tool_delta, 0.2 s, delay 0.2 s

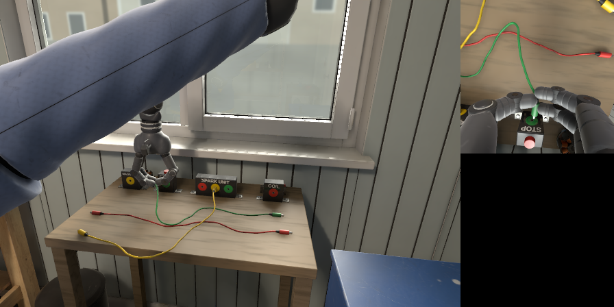R -230 399 815, 0 100 0, -100 0 9, 0, tips 0 -12 159, 15 5 159, -15 11 161. Base. Camera 467, 1 34 94, 100 -2 0

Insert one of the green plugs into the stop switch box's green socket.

R494497527500500504500t500511493i500494496m500488494 B500500500
